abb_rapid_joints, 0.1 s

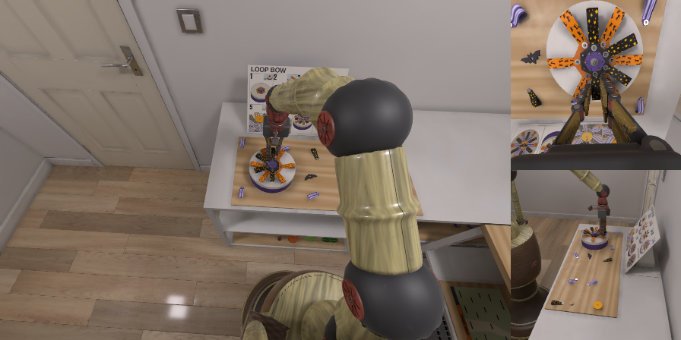R joints -32 24 24 85 0 47 15, 562 328 99, 0 0 -100, -29 96 0, 17. Torso joints 175. Base. Camera 41 218 850, 47 17 -86, 34 -94 0
MoveAbsJ [-31.6,24.2,23.7,84.7,-0.1,46.8,15.0], vmax, fine, tool0;
g_MoveTo 17.3;
Set_torso [175.3];
Set_base [0.0,0.0,0.0];

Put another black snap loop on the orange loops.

MoveAbsJ [-31.6,24.2,23.9,84.8,-0.1,46.6,15.0], vmax, fine, tool0;
g_MoveTo 32.3;
Set_base [-0.1,0.0,0.0];
